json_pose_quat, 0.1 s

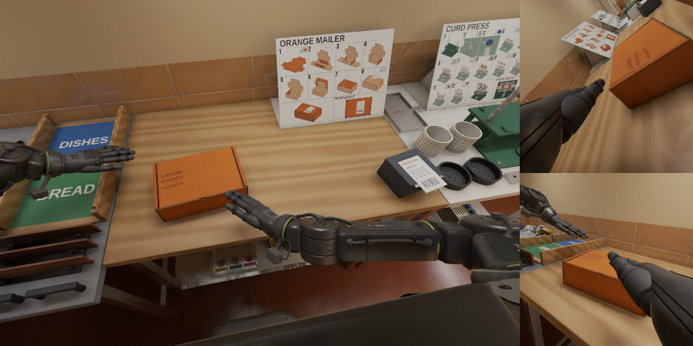R 342 1 104, 1 64 -77, 95 24 21, 26, tips 47 87 63, 23 122 80, 3 129 85, -15 121 82, -34 103 72. L 570 338 86, 10 -19 -98, -47 86 -21, 25, tips 46 -87 63, 23 -120 82, 4 -129 86, -15 -121 82, -33 -103 71. Base. Head -10 54. Camera 125 -12 623, 58 -10 -81, -17 -98 0
{"right": {"position": [0.342, 0.001, 0.104], "rotation": [0.196, -0.550, -0.762, -0.280], "gripper": 0.026, "thumb": [0.047, 0.087, 0.063], "index": [0.023, 0.122, 0.080], "middle": [0.003, 0.129, 0.085], "ring": [-0.015, 0.121, 0.082], "little": [-0.034, 0.103, 0.072]}, "left": {"position": [0.570, 0.338, 0.086], "rotation": [0.026, -0.245, 0.964, -0.104], "gripper": 0.025, "thumb": [0.046, -0.087, 0.063], "index": [0.023, -0.120, 0.082], "middle": [0.004, -0.129, 0.086], "ring": [-0.015, -0.121, 0.082], "little": [-0.033, -0.103, 0.071]}, "base": [0.000, 0.000, 0.000], "head": [-0.174, 0.943]}

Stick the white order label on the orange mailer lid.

{"right": {"position": [0.342, 0.002, 0.104], "index": [0.023, 0.122, 0.079], "ring": [-0.015, 0.122, 0.082], "little": [-0.034, 0.103, 0.071]}, "left": {"position": [0.570, 0.339, 0.086], "rotation": [0.025, -0.245, 0.964, -0.103], "index": [0.023, -0.122, 0.080], "middle": [0.004, -0.128, 0.086], "ring": [-0.015, -0.122, 0.082]}}
